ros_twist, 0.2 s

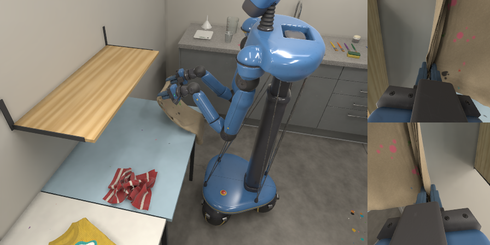R 560 -107 989, 91 6 -41, 40 3 91, 12. L 558 81 988, 91 -7 -41, -41 3 -91, 12. Base. Camera 147 1353 1851, 16 -77 -62, -98 -22 2

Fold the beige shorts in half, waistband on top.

right_twist: {linear: {x: 0.000, y: 0.000, z: 0.000}, angular: {x: 0.00, y: 0.00, z: 0.00}}
right_gripper: {position: 0.000}
left_twist: {linear: {x: 0.000, y: 0.000, z: 0.000}, angular: {x: 0.00, y: 0.00, z: 0.00}}
left_gripper: {position: 0.006}
cmd_vel: {linear: {x: 0.000, y: 0.000}, angular: {z: 0.00}}
